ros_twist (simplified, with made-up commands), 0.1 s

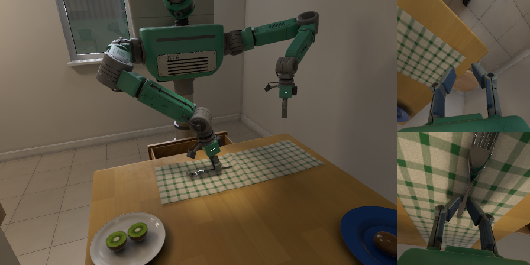R 533 -28 127, 0 28 -96, -100 2 0, 16. L 403 363 238, 9 0 -100, -80 60 -7, 33. Base. Camera 1290 -344 675, -86 28 -44, 33 94 -4

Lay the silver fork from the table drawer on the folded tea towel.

right_twist: {linear: {x: 0.000, y: 0.000, z: 0.000}, angular: {x: 0.00, y: 0.00, z: 0.00}}
right_gripper: {position: 0.026}
left_twist: {linear: {x: 0.000, y: 0.000, z: 0.000}, angular: {x: 0.00, y: 0.00, z: 0.00}}
left_gripper: {position: 0.033}
cmd_vel: {linear: {x: 0.000, y: 0.000}, angular: {z: 0.00}}
